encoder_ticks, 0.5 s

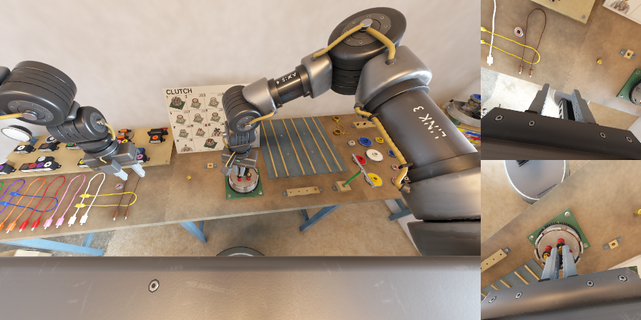R joints 104 -3 -116 103 -61 8 -151, 437 3 123, 0 1 -100, 24 97 0, 9. L joints 118 55 -120 135 -74 7 0, 385 345 194, 0 0 -100, 22 -98 0, 43. Torso joints 756. Base. Head 0 54. Camera 123 1 638, 58 0 -81, 0 -100 0
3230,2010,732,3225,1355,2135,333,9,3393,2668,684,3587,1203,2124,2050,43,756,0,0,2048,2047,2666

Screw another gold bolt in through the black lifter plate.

3226,2005,729,3219,1353,2133,332,0,3392,2668,684,3585,1203,2124,2049,43,756,0,0,2048,2047,2666
